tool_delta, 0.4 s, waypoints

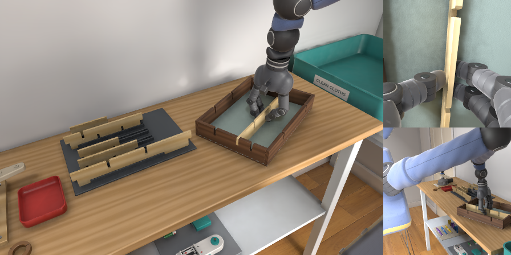R 212 536 755, -3 99 12, -80 -10 60, 0, tips 0 -11 176, 15 12 178, -15 12 178. Base. Camera 1425, -2 61 79, 100 4 0

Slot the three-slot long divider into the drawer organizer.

R499500497500500500510t500494500i500506500m500505500 B500500500
